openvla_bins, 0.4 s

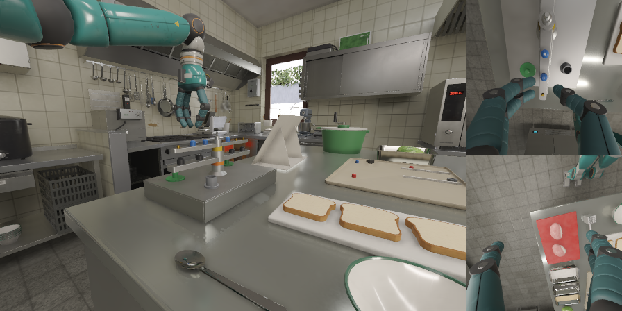R 519 -175 -253, 0 99 17, -71 -12 70, 126, tips 0 -75 146, 12 74 147, -12 74 147. L -114 -93 532, -3 98 17, 80 12 -59, 27, tips 0 22 145, 12 -22 147, -12 -22 147. Base. Head 45 10. Camera 228, 0 -98 -17

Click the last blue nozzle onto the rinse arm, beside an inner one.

128 128 128 128 128 128 255 128 128 128 128 128 128 128 128 128 128 128 128 128 128 128 55 128 128 128 128 128 128 128 128 128 129 123 128 128 128
